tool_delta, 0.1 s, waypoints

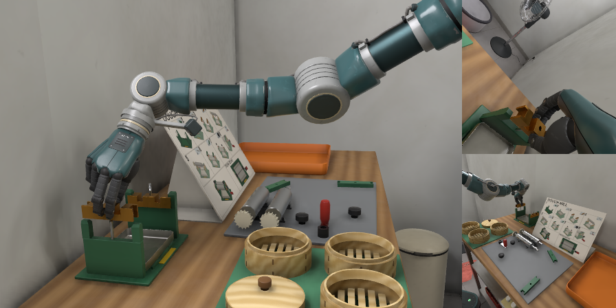R -226 288 794, -31 95 7, -23 0 -97, 18, tips 15 31 124, 23 64 125, 6 64 125, -10 43 56, -22 42 51. Base. Camera 429, -1 24 97, 100 3 0

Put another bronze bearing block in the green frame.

R511500531500501500485t501530487i498484495m499485494r500501500l501499501 B500499500
